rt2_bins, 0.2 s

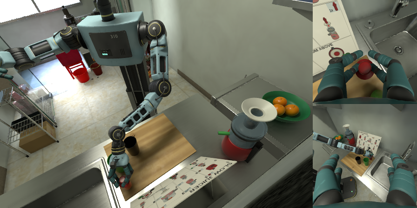R 527 -274 556, 17 88 -45, 97 -23 -10, 112, tips 19 -66 131, 19 66 131, -19 66 131, -19 -66 131. L 668 109 113, 72 12 -68, 17 -99 0, 10, tips 19 14 129, 19 -12 129, -19 -18 131, -19 18 131. Base. Camera 828 372 825, -66 -18 -73, -13 98 -12

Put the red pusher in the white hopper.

0 128 128 128 128 128 128 0 128 128 128 128 128 128 128 128 128 128 128 128 128 128 128 128 128 128 243 128 128 128 128 128 128 128 128 128 128 128 128 128 128 128
